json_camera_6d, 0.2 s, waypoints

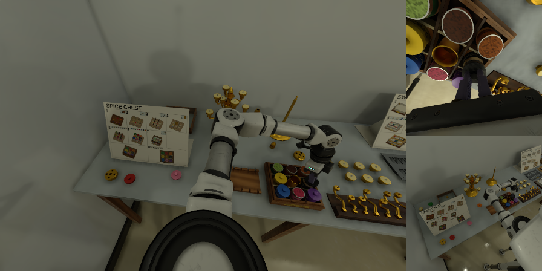R 472 187 649, 18 82 54, 79 -45 41, 14. Base. Head 0 48. Camera 696, 0 -67 -74
{"arm": {"position": [0.472, 0.187, 0.649], "rotation": [-0.581, -0.358, 0.731, 0.794, -0.446, 0.413], "gripper": 0.014}, "base": [0.000, 0.000, 0.000], "head": [-0.001, 0.839]}

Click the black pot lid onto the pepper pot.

{"arm": {"position": [0.472, 0.197, 0.659], "rotation": [-0.574, -0.331, 0.749, 0.794, -0.448, 0.411], "gripper": 0.000}, "base": [0.000, 0.000, 0.000], "head": [0.002, 0.841]}
